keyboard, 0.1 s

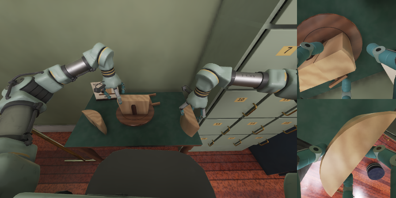R 231 445 329, 0 100 0, 100 0 2, 63, tips 0 -43 147, 31 22 146, -30 21 146. L -185 402 417, 2 100 0, -100 2 -2, 82, tips 0 45 147, 43 -25 147, -45 -26 147. Base. Camera 617, 0 71 70, 100 0 0

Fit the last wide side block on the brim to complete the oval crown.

R> a9 r15 w1 q4 x15 index 2 0 0 middle -1 -1 0 L> a19 f4 s9 e1 z37 thumb 0 2 0 index -1 1 0 middle 2 1 1
